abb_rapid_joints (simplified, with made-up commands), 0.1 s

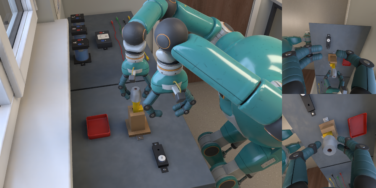R joints 156 30 -96 65 125 -92 77, 524 74 172, 0 0 -100, 98 -20 0, 42, tips 0 -30 145, 12 29 147, -12 29 147. L joints 171 86 -102 91 -57 114 46, 463 307 277, -2 0 -100, 100 8 -2, 31, tips 0 25 129, 12 -23 131, -12 -23 131. Torso joints 276. Base. Camera 598 830 779, -9 -77 -63, -99 13 -2
T_ROB_R: MoveAbsJ [156.5,29.8,-95.8,65.0,125.4,-92.1,76.5], v10, fine, tool0;
T_ROB_R: g_MoveTo 42.1;
T_ROB_R: Set_thumb [0.0,-29.8,145.4];
T_ROB_R: Set_index [11.5,29.3,146.9];
T_ROB_R: Set_middle [-11.5,29.4,146.8];
T_ROB_L: MoveAbsJ [170.6,85.7,-101.9,90.7,-57.2,113.8,46.4], v10, fine, tool0;
T_ROB_L: g_MoveTo 31.2;
T_ROB_L: Set_thumb [0.0,25.0,129.3];
T_ROB_L: Set_index [11.5,-23.4,130.9];
T_ROB_L: Set_middle [-11.5,-23.4,130.9];
Set_torso [275.6];
Set_base [0.0,0.0,0.0];

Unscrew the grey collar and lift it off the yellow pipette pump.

T_ROB_R: MoveAbsJ [157.0,29.5,-96.4,64.7,125.6,-91.9,103.6], v30, fine, tool0;
T_ROB_R: g_MoveTo 42.8;
T_ROB_R: Set_thumb [0.0,-29.8,145.3];
T_ROB_R: Set_index [11.5,28.9,146.8];
T_ROB_R: Set_middle [-11.5,29.2,146.8];
T_ROB_L: MoveAbsJ [170.7,85.7,-101.8,90.5,-57.2,114.0,46.3], v10, fine, tool0;
T_ROB_L: g_MoveTo 30.9;
T_ROB_L: Set_thumb [0.0,24.7,129.3];
T_ROB_L: Set_index [11.5,-23.5,131.1];
T_ROB_L: Set_middle [-11.5,-23.5,131.1];
Set_torso [274.3];
